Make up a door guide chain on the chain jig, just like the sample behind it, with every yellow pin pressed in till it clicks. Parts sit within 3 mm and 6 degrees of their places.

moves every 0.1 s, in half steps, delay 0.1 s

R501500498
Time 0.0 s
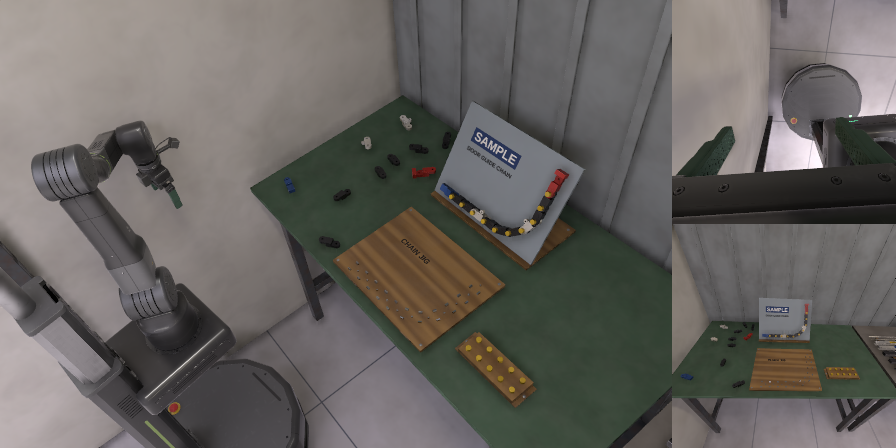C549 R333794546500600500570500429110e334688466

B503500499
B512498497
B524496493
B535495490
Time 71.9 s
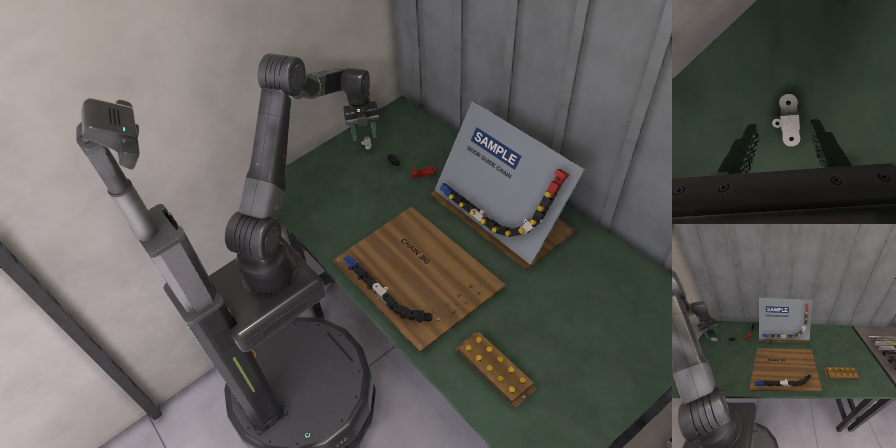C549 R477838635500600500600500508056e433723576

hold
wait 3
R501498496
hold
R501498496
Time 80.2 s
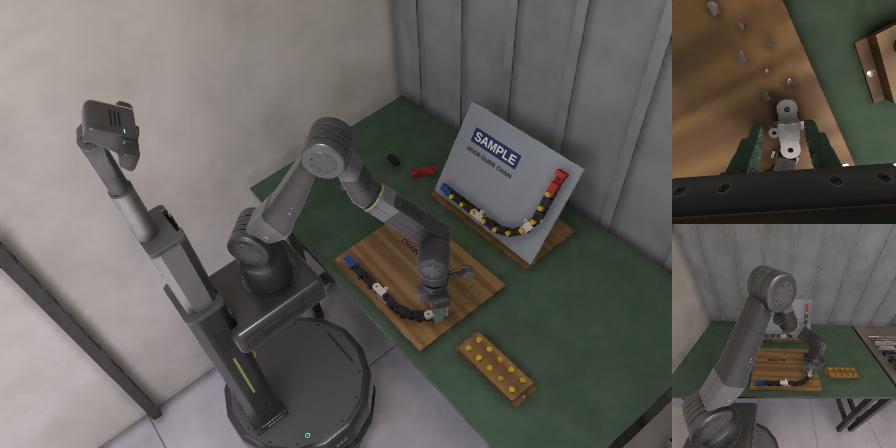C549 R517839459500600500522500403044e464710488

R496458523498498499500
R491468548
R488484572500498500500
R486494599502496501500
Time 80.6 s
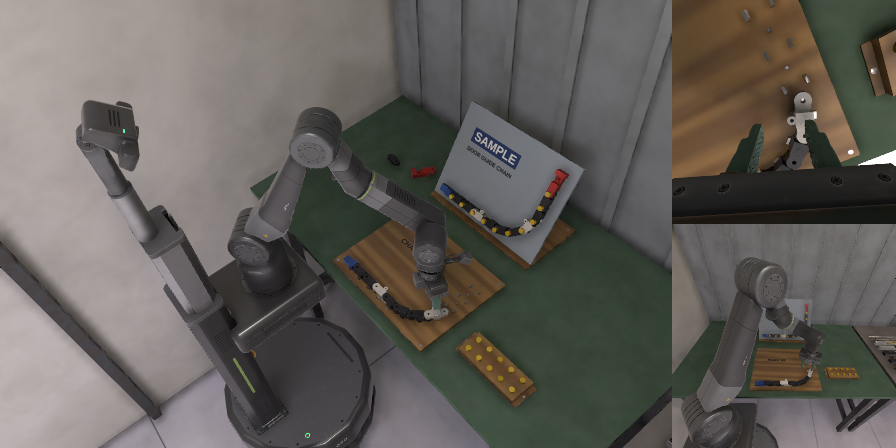C549 R516833466500600500523500403044e459706491

R485498619500496500500
R483498630500494500500
R485498632500494500500
R487498631503492500500
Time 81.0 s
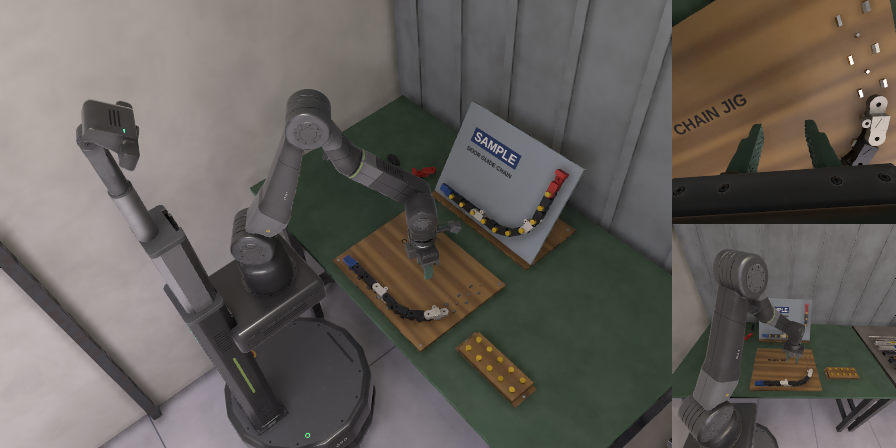C549 R513833491500600499527499404044e455703503

R489500633503492500500
R489500633500490500500
R492498633500490500500
R495498632503488500500
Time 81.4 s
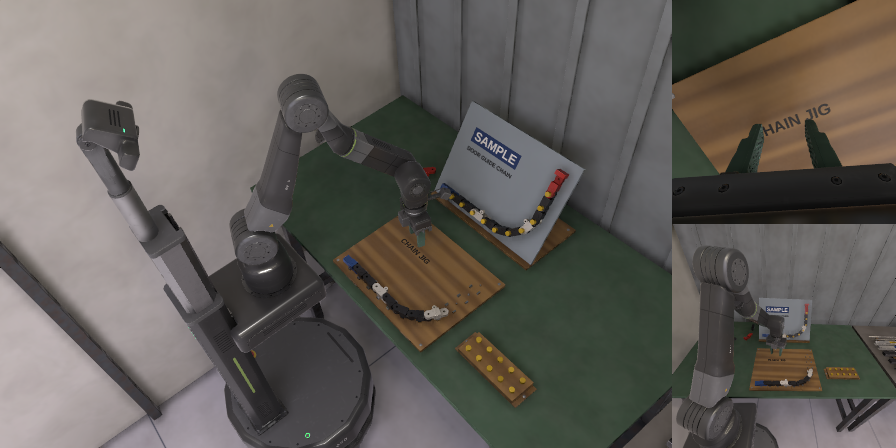C549 R510833519500600499533499406044e452702517

R497500632503488500500
R500500632502486501500
R503498632502486501500
R507498633503488500500
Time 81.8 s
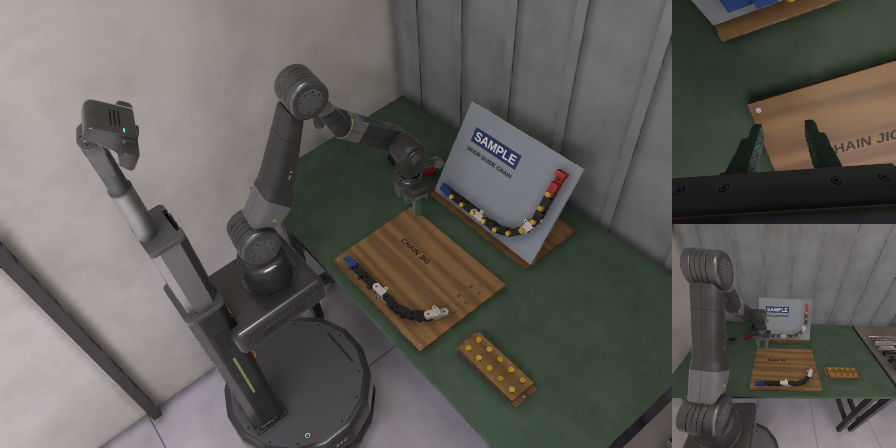C549 R510833547500600499542500409044e451704530

R513500632501488498500
R518500629500488500500
R525498627502490501500
R538498625503490500500
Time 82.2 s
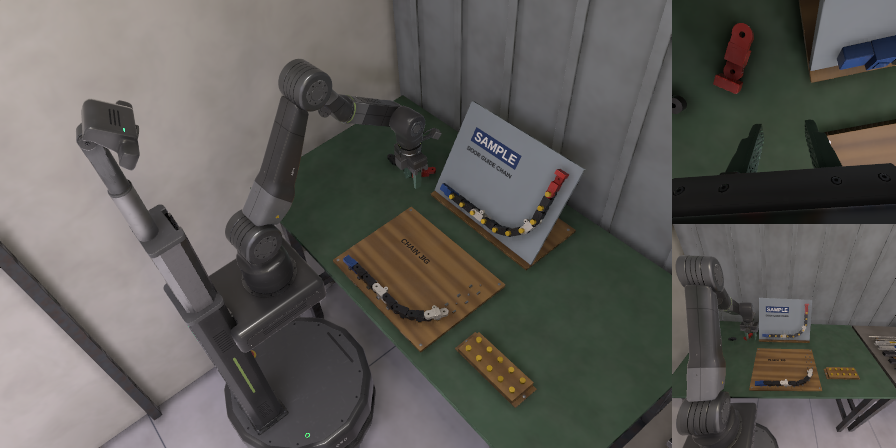C549 R513833575500600499549499413044e451710544

R549498621501490498500
R565500608501492498500
R582500594503494500500
R599500566503496500500
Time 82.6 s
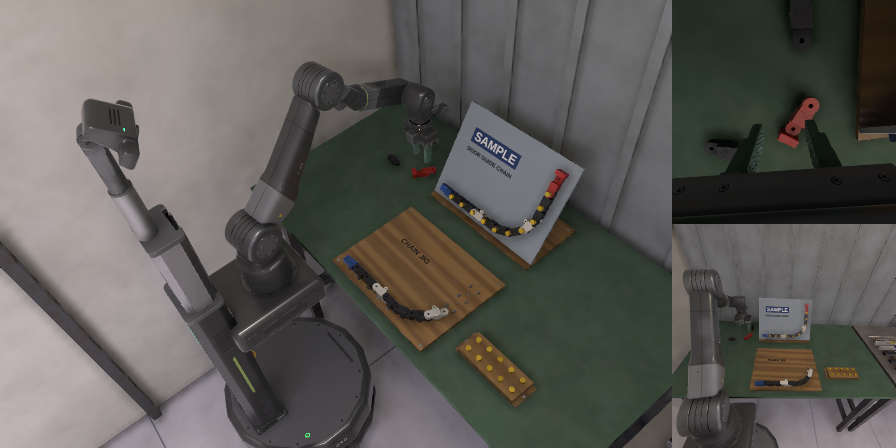C549 R525833600500600499555499416044e457722557

R607504539501496498500
R593516511501496498500
R571524497
R542524491
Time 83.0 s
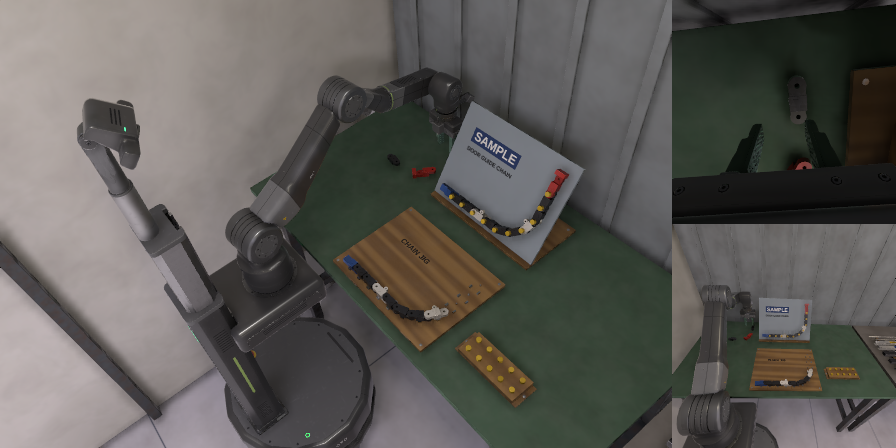C549 R545836608500600500557500418044e469740564

R520518496
hold
R501500498
R500498497500500500500
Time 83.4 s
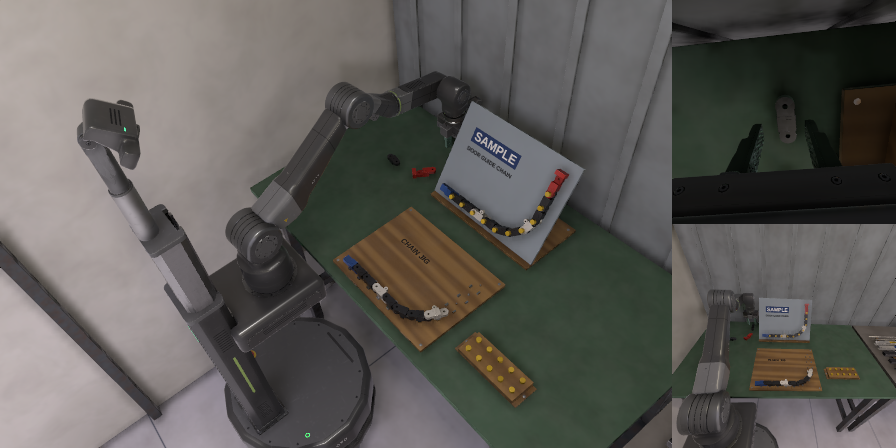C549 R549839607500600500557500418044e474746565

hold
hold
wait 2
R497498497
hold
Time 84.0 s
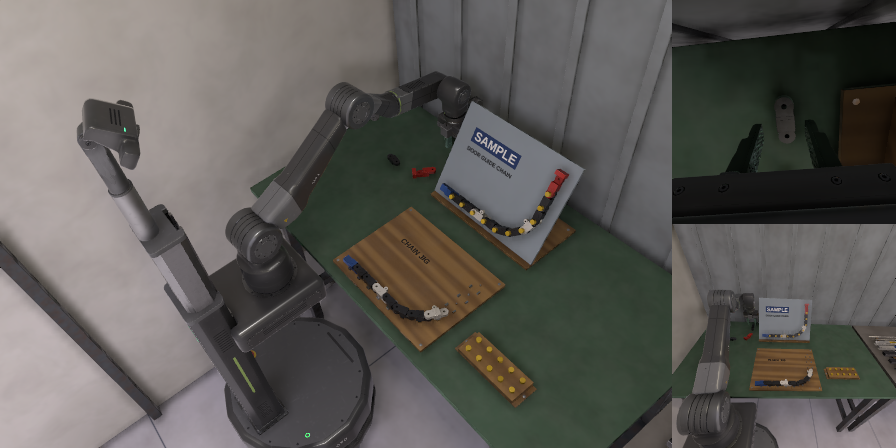C549 R549839607500600500557500418044e474746565

hold
hold
R500512497
R501526496500500500486
R501530496
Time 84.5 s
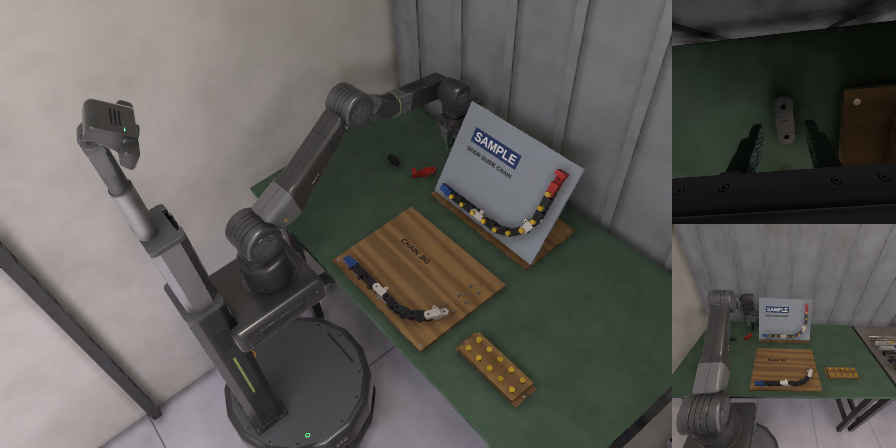C549 R549842607500600500557500418044e474747565

R500522497
R498510499
hold
hold
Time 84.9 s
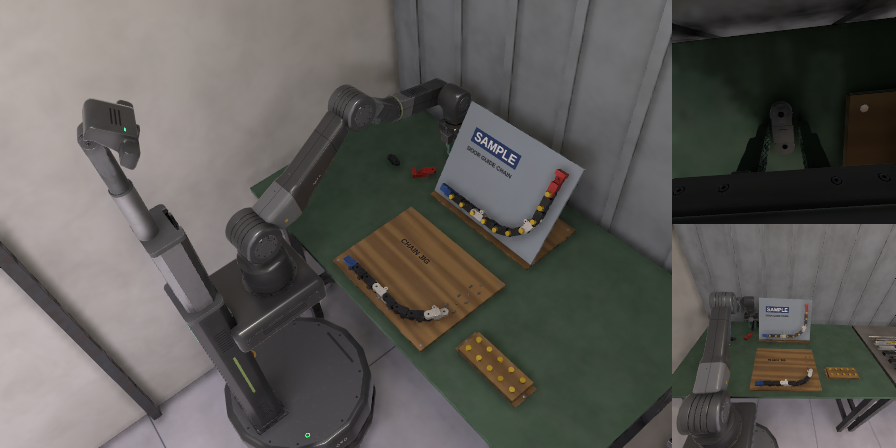C549 R550845606500600500557500418030e475749565

R498500499500500500482
hold
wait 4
R498488499
R497472500
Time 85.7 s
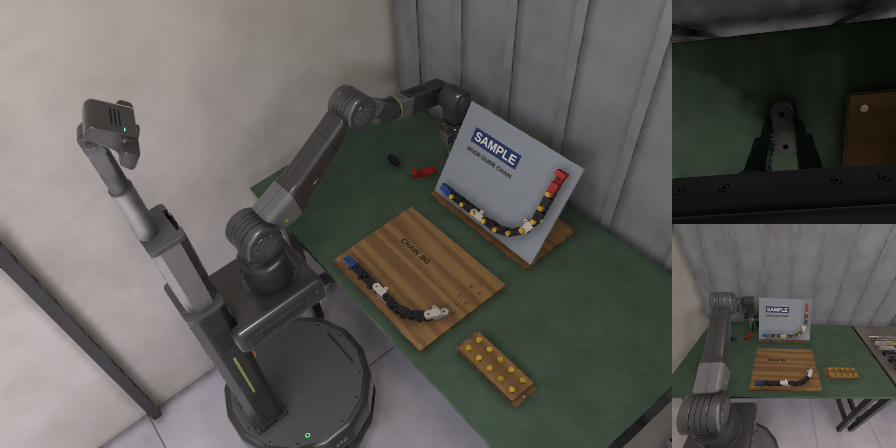C549 R549845606500600500557500418021e475749565

R493450499501502498500
R483438496500508500500
R459444486500520500500
R434462478500534500500
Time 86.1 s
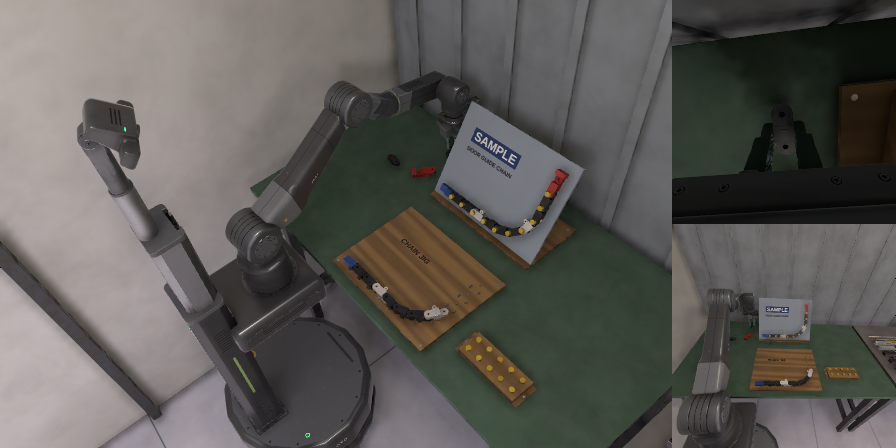C549 R548836606500600500555500417021e472743564

R407480465500550500500
R388492449499564502500
R385498431499570502500
R391498415500572500500
